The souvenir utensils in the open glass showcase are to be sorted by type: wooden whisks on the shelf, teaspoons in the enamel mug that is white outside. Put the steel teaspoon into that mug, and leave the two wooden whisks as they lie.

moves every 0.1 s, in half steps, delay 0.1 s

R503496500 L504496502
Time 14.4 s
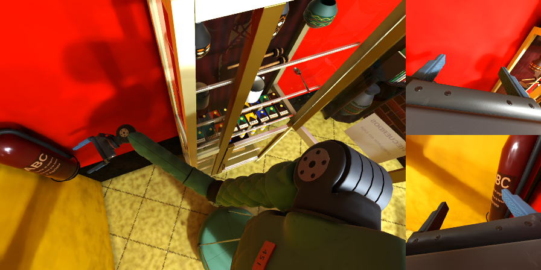C566 R370698309418507444444474579110e522720277 L369571272496507600600494504110e400640119

R503492500 L504492502
R503482500e489482506 L504482502e499492508
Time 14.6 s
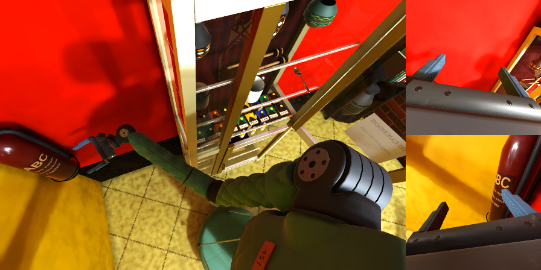C566 R370698309418507444444474579110e522720277 L369571272496507600600494504110e400640119

R504470502e491466505 L506470501e501478507
R504454502e489454506 L506454501e501464507
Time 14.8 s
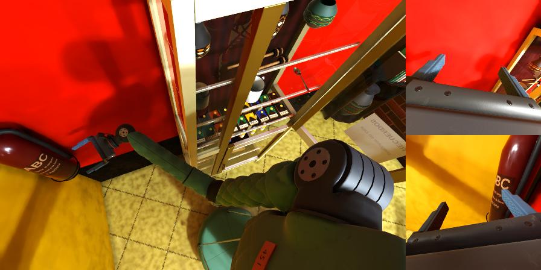C566 R370696309418507444444474579110e522719277 L369569272496507600600494504110e400639120

R503446500e488452507 L506446501e498460510
R503448500e488454507 L504448502e496460511
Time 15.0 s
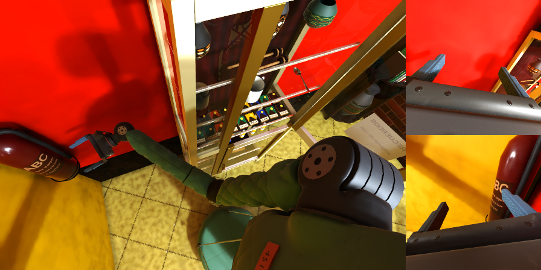C566 R370691309418507444444474579110e522715277 L369564271496507600600494504110e400634119

R501454502e488454505 L504452502e498464510
R501456502e488454505 L504456502e499464508
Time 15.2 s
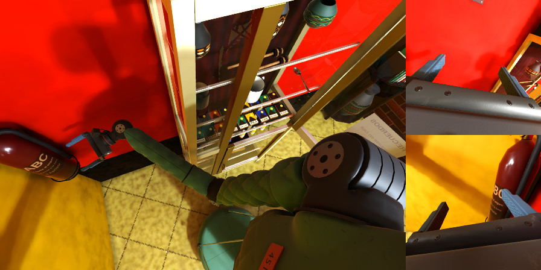C566 R370686309418507444444474579110e522710277 L369559271496507600600494504110e400630120

R503458500e489454506 L504458502e499466508
R503456500e491454505 L504456502e499464508
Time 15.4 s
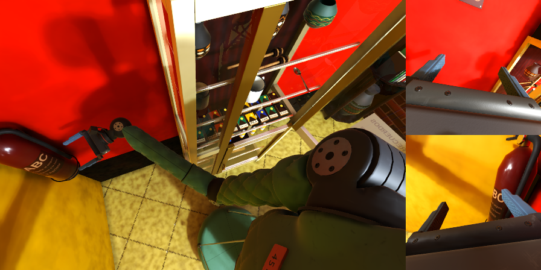C566 R370681309418507444444474579110e522706277 L369554272496507600600494504110e400625120

R504456502e489454506 L506454501e499464508
R504456502e489456506 L507454502e499466508
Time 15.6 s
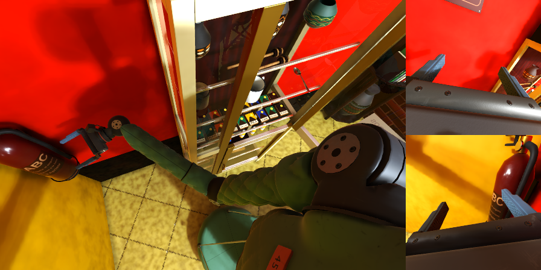C566 R370677309418507444444474579110e522701277 L369550272496507600600494504110e400621120

R504456502e489454506 L504456502e500466510
R503456500e488452505 L504456502e500464510
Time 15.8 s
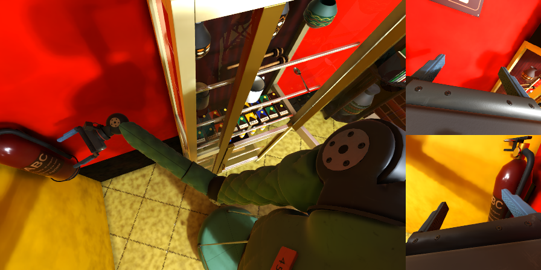C566 R370673309418507444444474579110e522697277 L369545272496507600600494504110e400616120

R503456500e488452505 L504456502e499464508
R503460500e489454506 L504460502e501468507
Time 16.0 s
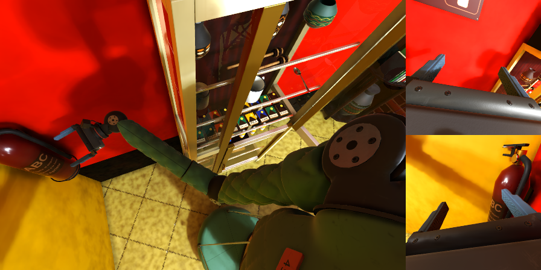C566 R370668309418507444444474579110e522692277 L369541272496507600600494504110e400612120

R503472500e491458505 L504472502e502476506
hold
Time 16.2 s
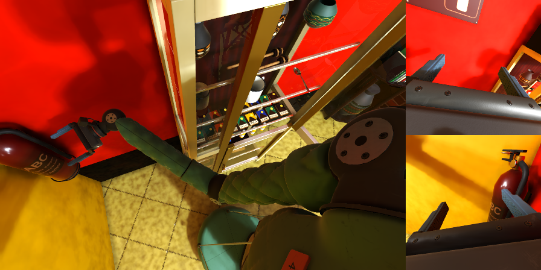C566 R370665309418507444444474579110e522688277 L369538272496507600600494504110e400608120

hold
L504498502
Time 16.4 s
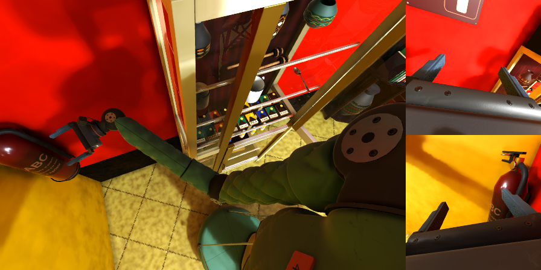C566 R370664309418507444444474579110e522685277 L369537272496507600600494504110e400606119

hold
hold
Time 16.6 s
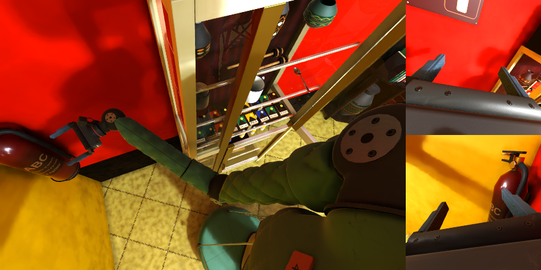C566 R370664309418507444444474579110e522686277 L369537272496507600600494504110e400606119

R508498488506500501497
R514502470513500503493
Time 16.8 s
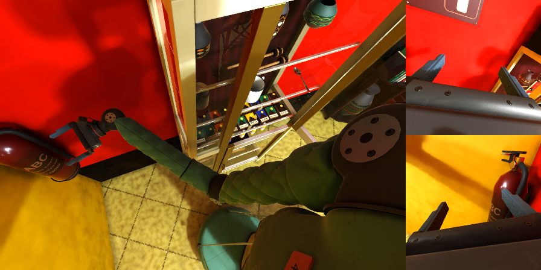C566 R370664308418507444444474579110e522686277 L369537272496507600600494504110e400606119

R523508440524498504500
R534514412533496506497
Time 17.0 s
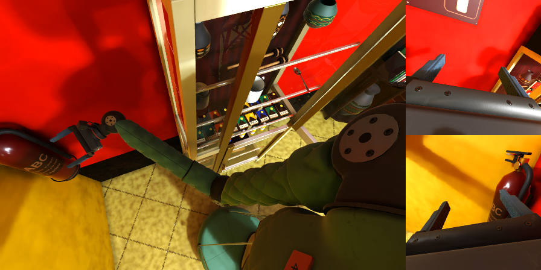C566 R371665304418510444444468577103e524686275 L369537272496507600600494504110e400606119

R543522392543494509500
R552532380549490512497
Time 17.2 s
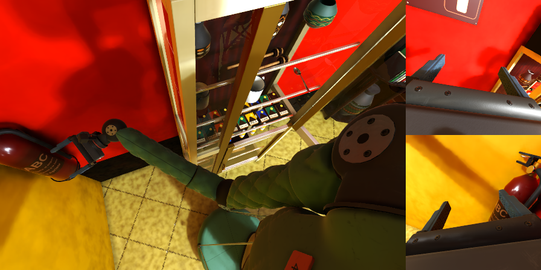C566 R375667294418516445444456571100e529688272 L369537271496507600600494504110e400606119

R560538381551488515500
R565544387551486521497
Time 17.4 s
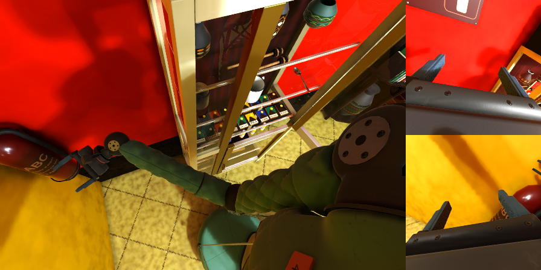C566 R381671280419523445444441559097e538691268 L369537271496507600600494504110e400606119

R573552396549484525500
R579558404548482528496
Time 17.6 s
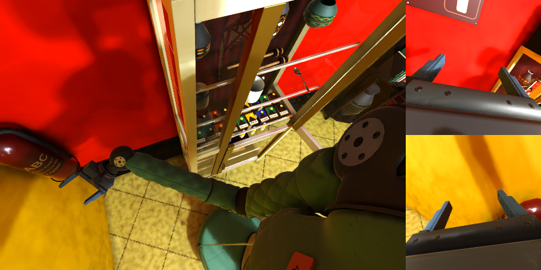C566 R387676268420526446447427543094e547693265 L369537271496507600600494504110e400606119

R591564418548482533500
R596568434547482539497
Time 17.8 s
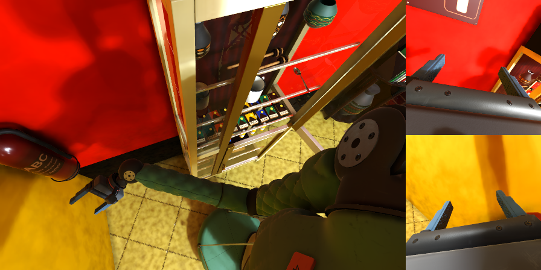C566 R396683258421528446453416526090e558695264 L369537272496507600600494504110e400606120

R604572454544482544500e617500536
R609572473541484547497
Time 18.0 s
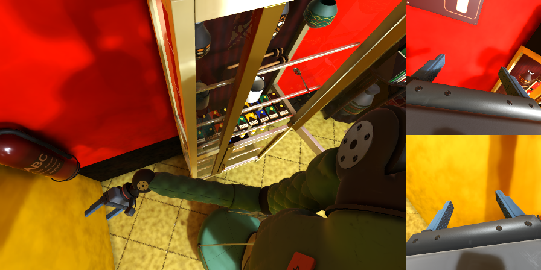C566 R406691252420525446465406507087e572695266 L369537271496507600600494504110e400606120

R607564492537490545500
R603556506535494543496
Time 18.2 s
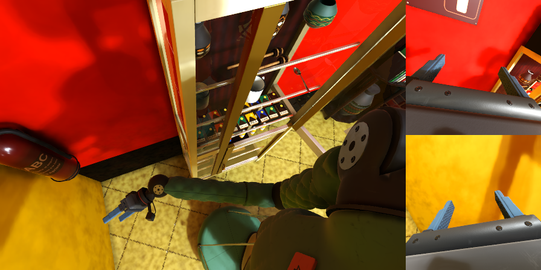C566 R418698250419520445482402492084e586694271 L369537271496507600600494504110e400606120

R601548516536496541500e596480532
R604542523537500539500e593476504
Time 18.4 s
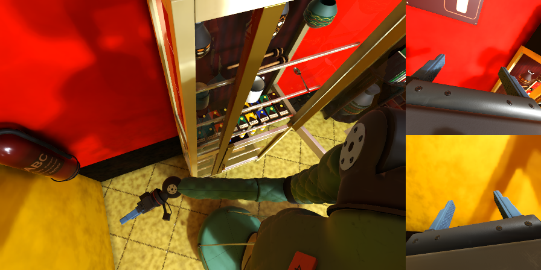C566 R429704251417514446497402479080e598692277 L369537272496507600600494504110e400606120

R608532528539504541497e598474477
R614522536543508540500e600468452
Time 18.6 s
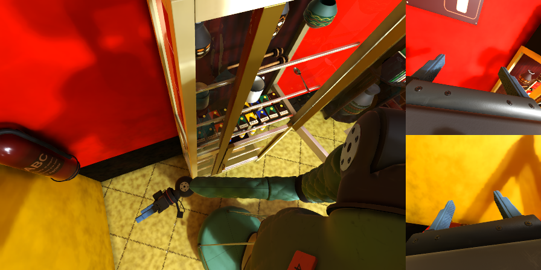C566 R440708254415509448511407465077e609690278 L369537272496507600600494504110e400606120

R624516544548510536497e603460434
R629510550552514532500
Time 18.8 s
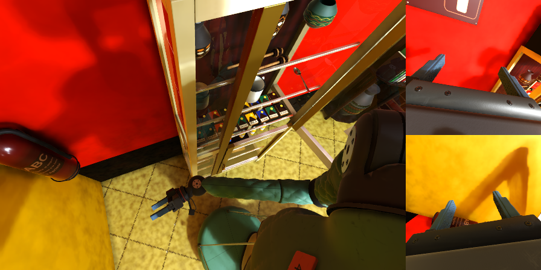C566 R452711258413506452522416450074e621686273 L369537271496507600600494504110e400606119

R622502555554516528497
R621498559559518524500
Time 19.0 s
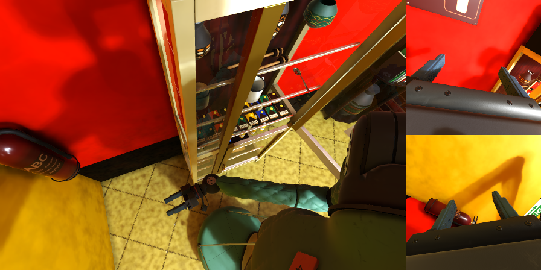C566 R466712263410505458527430434071e633680265 L369536271496507600600494504110e400606119

R619496563561518520496
R619496566561518515500
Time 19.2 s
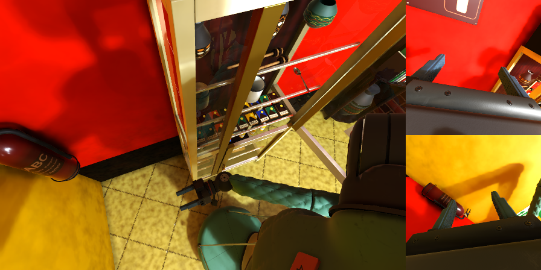C566 R479712270407505465528449419067e643674256 L369537271496507600600494504110e400606120

R614496567563518511497
R610500571566516505500
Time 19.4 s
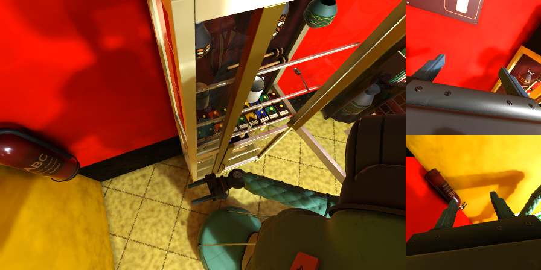C566 R491711277404508472524470408064e652667247 L369537272496507600600494504110e400606120

R604504573568514501497
R598510575570512497500
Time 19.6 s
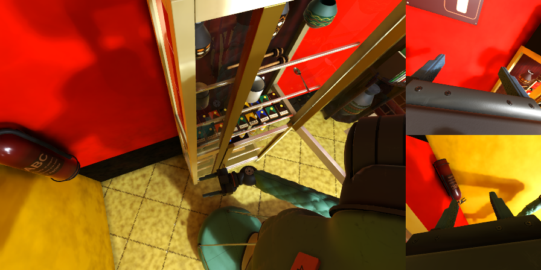C566 R503712284403513480519494402061e658660239 L369537271496507600600494504110e400606120

R589518574570508491496e521466459
R581528573570506487500e517476476
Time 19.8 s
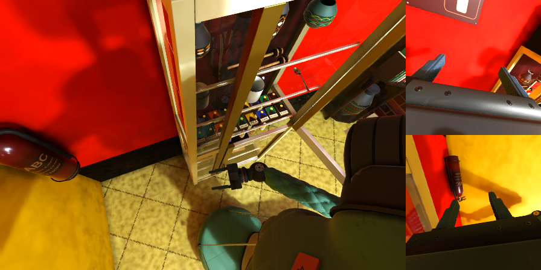C566 R513713292403519488515519403057e661655233 L369537271496507600600494504110e400606120

R572536573569502483497e510484484
R565540570568500478500e507488489
